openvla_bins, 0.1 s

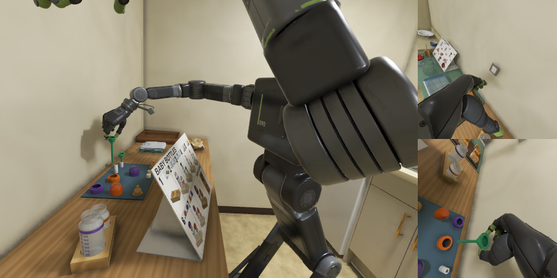R -433 -12 862, -44 82 36, -35 22 -91, 22, tips 15 20 125, 15 73 126, 6 43 71, -10 40 63, -21 39 57. L -167 -194 258, -75 39 53, 43 -31 85, 96, tips 15 12 123, 21 -106 124, 4 -106 125, -13 -107 122, -28 -104 102. Base. Camera 1300, 9 -96 -26

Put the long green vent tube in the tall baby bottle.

134 129 110 129 119 126 20 128 128 128 128 128 128 128 128 128 128 128 128 128 128 128 128 128 128 128 128 128 255 128 128 128 128 128 128 128 128 128 128 128 128 128 128 128 128 128 128
